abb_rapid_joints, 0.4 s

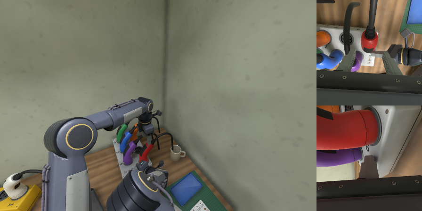R joints 110 -78 133 111 150 52 -45, 468 158 924, 52 66 -55, -34 -43 -84, 0. L joints -15 39 7 71 -24 79 -31, 538 98 1104, 0 0 -100, -85 -52 0, 59. Torso joints 572. Base. Camera 60 5 1610, 86 5 -51, 5 -100 0
T_ROB_R: MoveAbsJ [110.5,-77.6,132.9,110.9,150.1,51.7,-45.1], vmax, fine, tool0;
T_ROB_R: g_MoveTo 0.0;
T_ROB_L: MoveAbsJ [-15.3,39.4,7.0,70.6,-23.7,78.9,-31.0], vmax, fine, tool0;
T_ROB_L: g_MoveTo 59.5;
Set_torso [572.1];
Set_base [0.0,0.0,0.0];

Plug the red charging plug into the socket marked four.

T_ROB_R: MoveAbsJ [111.1,-78.7,133.5,110.0,148.6,49.5,-44.3], vmax, fine, tool0;
T_ROB_L: MoveAbsJ [-14.9,39.8,6.9,71.6,-23.8,77.4,-30.9], vmax, fine, tool0;
Set_torso [570.9];
Set_base [-0.1,0.0,0.0];
